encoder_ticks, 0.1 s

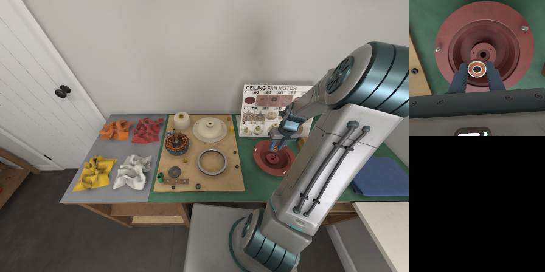R joints 25 24 7 119 -4 38 -24, 463 -143 115, 0 0 -100, 15 -99 0, 31. Torso joints 530. Base. Camera 0 158 717, 64 7 -77, 10 -99 0
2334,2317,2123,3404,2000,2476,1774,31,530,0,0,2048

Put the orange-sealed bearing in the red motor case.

2343,2315,2120,3407,2003,2474,1771,26,530,2,0,2053
